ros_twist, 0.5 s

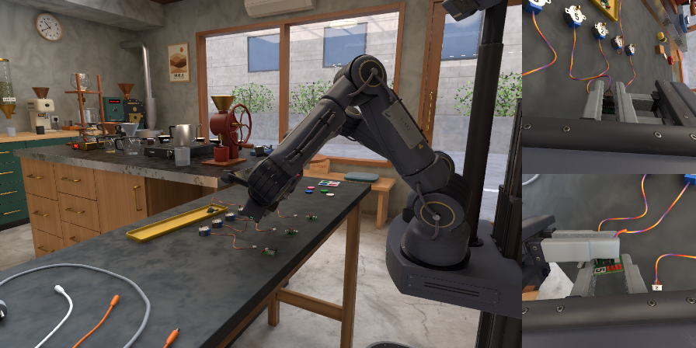R 474 290 75, 19 62 -76, 54 -71 -45, 31. L 498 299 88, 48 -72 -51, -19 -65 74, 14. Camera 148 1040 349, 40 -89 -21, -91 -41 0

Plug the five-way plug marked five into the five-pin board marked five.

right_twist: {linear: {x: 0.000, y: 0.000, z: 0.000}, angular: {x: 0.00, y: 0.00, z: 0.00}}
right_gripper: {position: 0.021}
left_twist: {linear: {x: -0.004, y: 0.001, z: -0.002}, angular: {x: 0.00, y: 0.00, z: 0.00}}
left_gripper: {position: 0.008}
